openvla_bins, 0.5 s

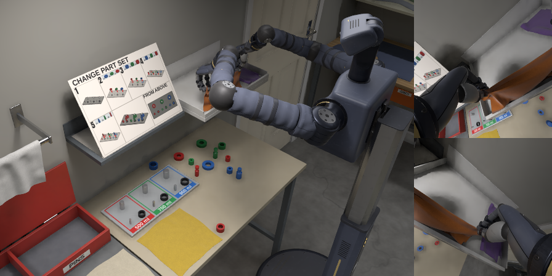R 140 -309 1937, -5 78 62, -77 -42 47, 0, tips 15 42 124, 22 50 126, 3 46 125, -12 47 122, -28 49 109. L 5 -211 1809, -5 78 62, 74 45 -50, 0, tips 13 -43 125, 22 -52 126, 2 -52 126, -12 -47 122, -28 -49 109. Base. Camera 1431, 4 -79 -62

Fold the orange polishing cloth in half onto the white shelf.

110 132 150 116 137 116 1 128 128 128 128 128 128 128 128 128 128 128 128 128 128 128 111 132 148 115 137 116 0 128 128 128 128 128 128 128 128 128 128 128 128 128 128 128 128 128 128
